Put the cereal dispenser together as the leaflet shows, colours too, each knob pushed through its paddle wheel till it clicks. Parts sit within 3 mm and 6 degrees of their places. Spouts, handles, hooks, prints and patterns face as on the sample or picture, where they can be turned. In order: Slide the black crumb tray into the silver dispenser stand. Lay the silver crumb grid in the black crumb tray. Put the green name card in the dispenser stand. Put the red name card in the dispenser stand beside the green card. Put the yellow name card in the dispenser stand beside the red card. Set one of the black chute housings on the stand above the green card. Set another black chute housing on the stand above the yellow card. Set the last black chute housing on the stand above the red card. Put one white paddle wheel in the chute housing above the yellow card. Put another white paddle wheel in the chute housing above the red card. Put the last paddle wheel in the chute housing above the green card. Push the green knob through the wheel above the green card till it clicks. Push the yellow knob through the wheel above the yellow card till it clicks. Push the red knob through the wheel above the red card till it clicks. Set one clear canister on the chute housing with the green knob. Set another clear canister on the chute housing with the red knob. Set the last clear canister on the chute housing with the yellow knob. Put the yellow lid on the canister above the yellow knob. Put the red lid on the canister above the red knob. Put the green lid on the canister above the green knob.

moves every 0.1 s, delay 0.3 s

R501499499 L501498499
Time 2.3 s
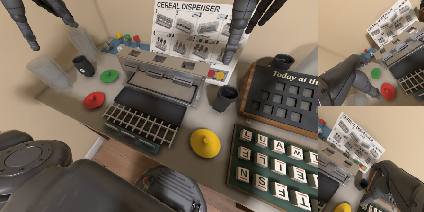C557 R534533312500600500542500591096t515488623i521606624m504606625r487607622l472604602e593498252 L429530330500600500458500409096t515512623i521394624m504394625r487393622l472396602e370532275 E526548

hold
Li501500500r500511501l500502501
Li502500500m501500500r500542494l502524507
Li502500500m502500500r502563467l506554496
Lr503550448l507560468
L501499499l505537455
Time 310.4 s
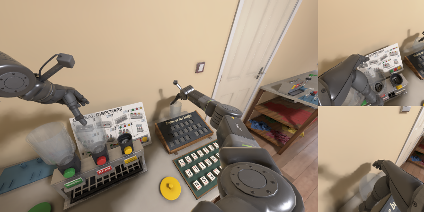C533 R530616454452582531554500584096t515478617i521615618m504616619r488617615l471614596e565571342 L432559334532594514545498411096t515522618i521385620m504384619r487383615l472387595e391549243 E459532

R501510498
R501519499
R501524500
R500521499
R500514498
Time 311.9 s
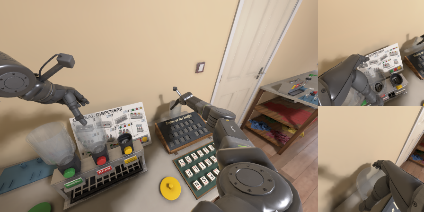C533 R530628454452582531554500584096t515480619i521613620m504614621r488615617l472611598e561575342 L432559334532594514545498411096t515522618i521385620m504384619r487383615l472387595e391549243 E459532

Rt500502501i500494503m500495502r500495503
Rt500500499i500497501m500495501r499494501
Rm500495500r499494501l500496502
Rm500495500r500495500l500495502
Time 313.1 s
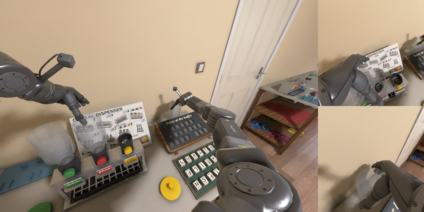C533 R530628454452582531554500584096t515484620i521606624m504599625r487598622l473592608e561575342 L432559334532594514545498411096t515522618i521385620m504384619r487383615l472387595e391549243 E459532

Rt498509502i500492503m500490500r500495501
hold
Ri500489503
Rt497509502i499487504r501497500
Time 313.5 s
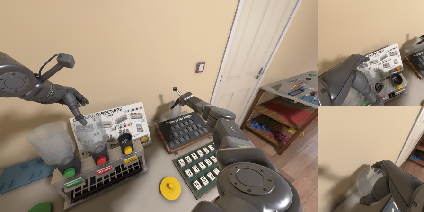C533 R531627454452582531554500584096t516490623i521607624m504601625r487599621l472597606e561575342 L432559334532594514545498411096t515522618i521385620m504384619r487383615l472387595e391549243 E459532

R500498498
R500493498
R498486498
R492474495501498500500
R485465490501495500500
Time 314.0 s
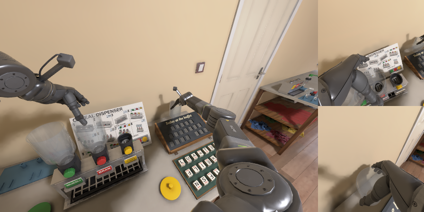C533 R531627454452582531554500584096t516488622i521608623m504600625r487599621l472597606e561575342 L432559334532594514545498411096t515522618i521385620m504384619r487383615l472387595e391549243 E459532

R476459485500492500500
R469457482500490500500
R466460479500489500500
R466463474501488500500
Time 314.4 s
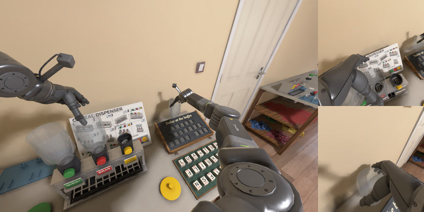C533 R527618452451582530551500586096t515488622i521608623m504600625r487599621l472597606e566571341 L432559334532594514545498411096t515522618i521385620m504384619r487383615l472387595e391549243 E459532

R469468467501488500500
R471472460500488500500
R473475457500489500500
R473477456500489500500t498510502m501491501r500496501
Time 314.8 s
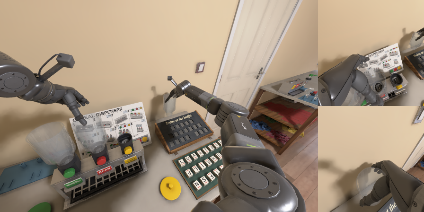C533 R513602443447582522537499593096t515487622i521608623m504600625r487599621l472597606e572566340 L432559334532594514545498411096t515522618i521385620m504384619r487383615l472387595e391549243 E459532

R473477456500489500500
R472477456500488501500
R472476456500488501500
R472476456500488500500
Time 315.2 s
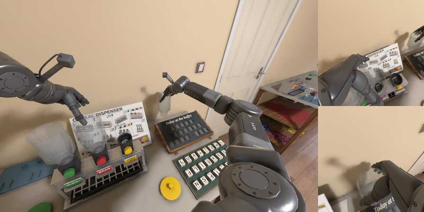C533 R502593426445582514522498597096t515487622i521608623m504600626r487599622l472597606e578563337 L432559334532594514545498411096t515522618i521385620m504384619r487383615l472387595e391549243 E459532

R473476456500489500500
R473476457500489500500
R472477457500489500500t498509502i499486504r501497500
R471477456500488500500
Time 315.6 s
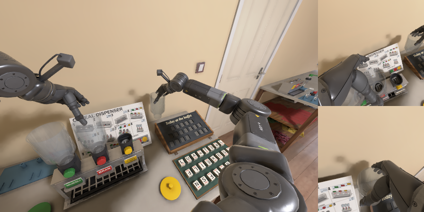C533 R491584408443582505506498600096t515487622i521608623m504600626r487599622l472597606e581561336 L432559334532594514545498411096t515522618i521385620m504384619r487383615l472387595e391549243 E459532

R472476456501488500500e492495505
R473476457501489500500e490495506
R472476456500489500500e489496507
R472477456500489500500
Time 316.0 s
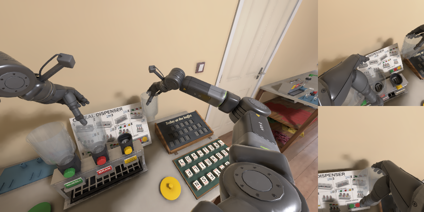C533 R481576393442582498493498600096t515487622i521607624m504600626r487599622l472597606e580560337 L432559334532594514545498411096t515522618i521385620m504384619r487383615l472387595e391549243 E459532

R471476456500488500500
R472477456500488500500
R473480455500489500500
R475485454501489500500t500510502i499488503m500492500r500496501
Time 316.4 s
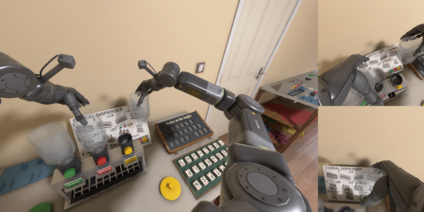C533 R469567373444582489476497597096t514487622i521606624m504600626r487599622l472597606e573559341 L432560335532594514545498411096t515522618i521385620m504384619r487383615l472387595e391549244 E459532

R480495456501490500500
R486505461500491500500
R493512476500495500500
R498512488500497500500
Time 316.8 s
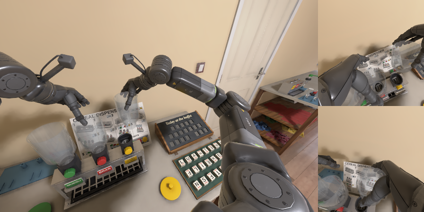C533 R458560355446582481461496592096t515487622i521605624m504600626r487599622l472597606e564558344 L432560335532594514545498411096t515522618i521385620m504384619r487383615l472387595e391549244 E459532

R500507496
R500502498
hold
Rt497508501m501490500
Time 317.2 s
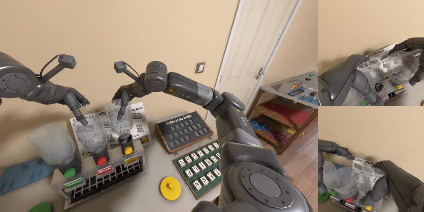C533 R456565346448582477455496589096t516488623i521605624m504600626r487599622l472597606e564560344 L432560335532594514545498411096t515522618i521385620m504384619r487383615l472387595e391549244 E459532

hold
hold
hold
R501499496
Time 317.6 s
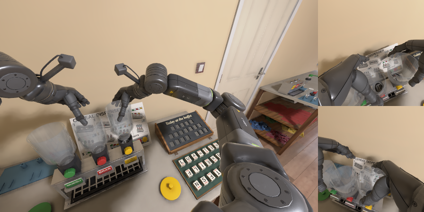C533 R456565346448582477454496589096t516489623i521605624m504600626r487599622l472597606e564560344 L432560335532594514545498411096t515522618i521385620m504384619r487383615l472387595e391549244 E459532

R502500495500500501500
R502502495
R501504497
R500505498
R499506498
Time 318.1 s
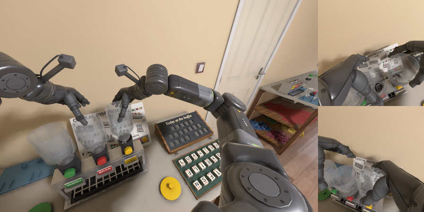C533 R456566345447582477455496589096t516490623i521605624m504600626r487599622l472597606e565560344 L432560335532594514545498411096t515522618i521385620m504384619r487383615l472387595e391549244 E459532

R500507498
R500508498
R500508498
R500507498
